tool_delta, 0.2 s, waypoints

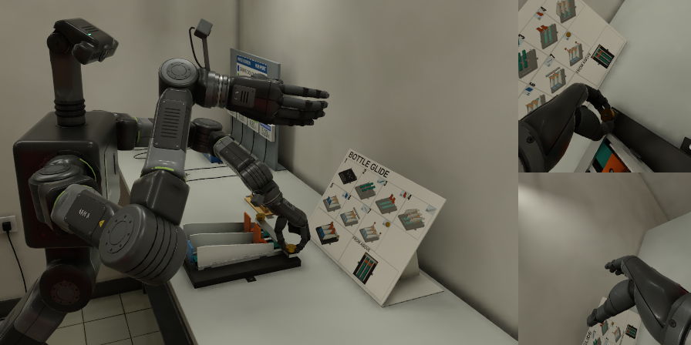R 77 175 911, 75 11 65, 64 8 -76, 96, tips 15 -12 123, 21 106 124, 4 106 125, -13 107 122, -28 104 102. L 99 665 1205, -1 100 1, -99 -1 15, 20, tips 16 -29 124, 23 -65 125, 6 -63 125, -10 -40 62, -21 -39 56. Base. Camera 721, 1 35 94, 100 -2 0

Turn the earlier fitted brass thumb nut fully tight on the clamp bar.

R500500500500500500500 L500500499501500561485t501476492i499514496m500511496r500500496l500500497 B500500500
